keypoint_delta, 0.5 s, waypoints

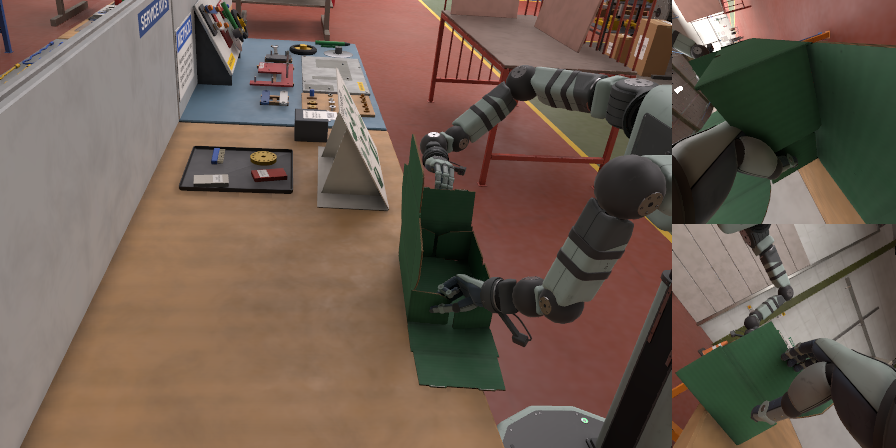R 290 620 1249, -13 67 -73, 8 -73 -68, 70, tips 13 -2 105, 18 80 105, 3 81 105, -10 81 102. L 241 703 931, -84 54 -1, 1 0 -100, 0, tips 10 -33 104, 19 -42 105, 6 -43 104, -8 -36 47. Base. Camera 747, 3 49 87, 100 -7 0

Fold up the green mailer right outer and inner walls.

R489510430507503498503494495t500500500i500500500m500500500r500499500 L499507499498496501498496501t509463477i496516491m498514490r500500500 B500500500
